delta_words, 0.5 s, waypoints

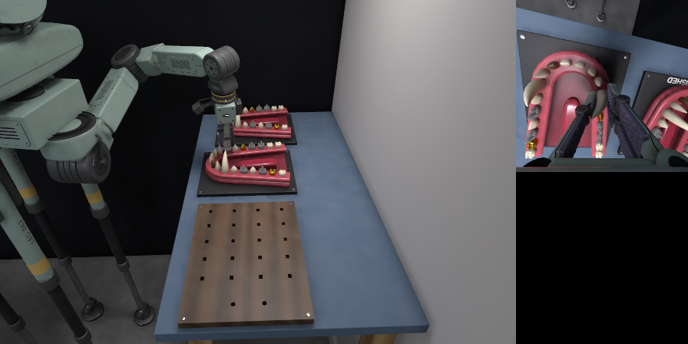R -99 521 855, -2 99 11, -20 -11 97, 17. Camera 584, -1 59 80, 100 1 0

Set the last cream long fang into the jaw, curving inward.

R down 8 tipaway 0 close 17
